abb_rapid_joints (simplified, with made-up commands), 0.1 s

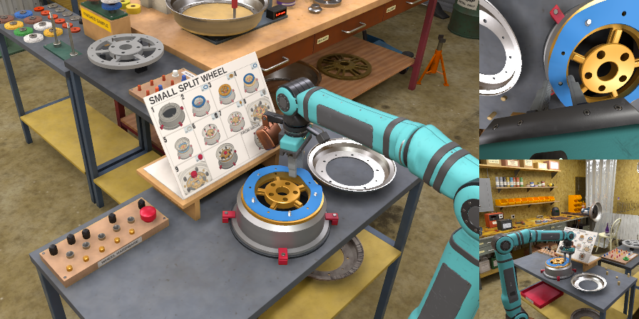R joints -8 -9 108 -2 85 -26, 547 59 102, -6 -5 -100, -56 83 0, 33. Base. Camera -378 736 986, 70 -38 -60, -46 -89 2
MoveAbsJ [-7.9,-8.8,108.0,-2.1,84.6,-26.2], v10, fine, tool0;
g_MoveTo 33.2;
Set_base [0.0,0.0,0.0];

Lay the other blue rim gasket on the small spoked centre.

MoveAbsJ [-7.8,-8.8,108.3,-2.1,84.4,-25.9], v20, fine, tool0;
g_MoveTo 31.8;
Set_base [-0.1,-0.1,0.0];
